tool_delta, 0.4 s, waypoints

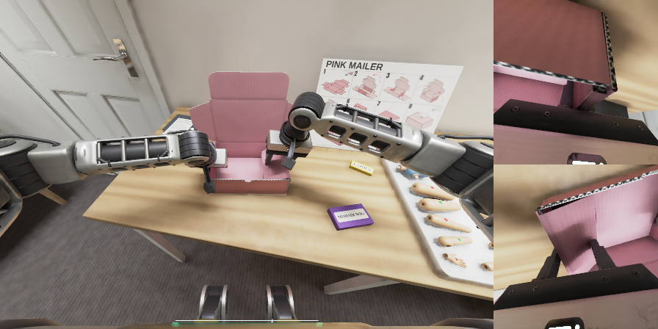R 98 386 350, -12 97 20, -99 -13 1, 56. L -110 419 371, 1 85 53, -100 0 2, 10. Base. Head 0 49. Camera 1247, 0 75 66, 100 0 0

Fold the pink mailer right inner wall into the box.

R501491522514496497486 L501499501501499501499 B500500500
